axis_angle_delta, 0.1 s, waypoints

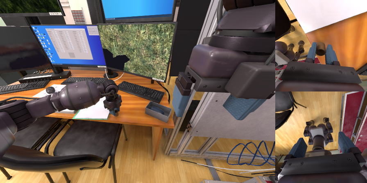R 445 -115 351, 0 0 -100, 0 -100 0, 94. L 703 176 47, 0 1 -100, 88 -47 0, 29. Camera 309 6 474, 82 6 -57, 7 -100 0

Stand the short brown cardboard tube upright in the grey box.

right position: 0.0 0.0 0.0
left position: 0.0 -0.1 2.0; rotation: -0.99 -0.10 -0.01 0.7; gripper: 2.5
